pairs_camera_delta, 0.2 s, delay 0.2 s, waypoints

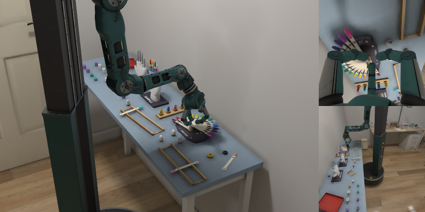R 144 75 1862, 0 87 50, -97 -12 21, 21, tips 0 -19 136, 16 9 136, -16 9 136. Base. Camera 1870, -1 -86 -50

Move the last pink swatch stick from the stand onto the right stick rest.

position x=-2 y=-17 z=+56 rotation rx=+0.6 ry=-20.9 rz=-12.2 grip=+1 thumb thumb_x=+0 thumb_y=-1 thumb_z=+0 index index_x=+1 index_y=+0 index_z=+0 middle middle_x=+0 middle_y=+0 middle_z=+0 | base forward=+0 left=+0 turn_left=+0.0
